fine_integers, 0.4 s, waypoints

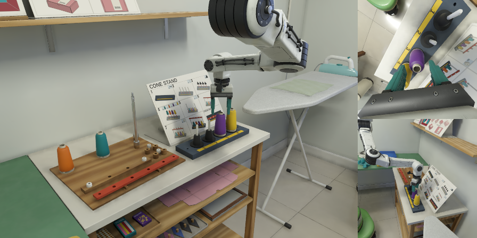R 522 -521 945, 0 0 -100, 93 37 0, 59. Base. Camera 176 641 1396, 40 -84 -38, -91 -42 -2
52158,-52120,94475,17608,25984,21,5916,0,0,0

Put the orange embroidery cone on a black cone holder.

55638,-48000,96969,17627,25988,47,5916,6,1,1
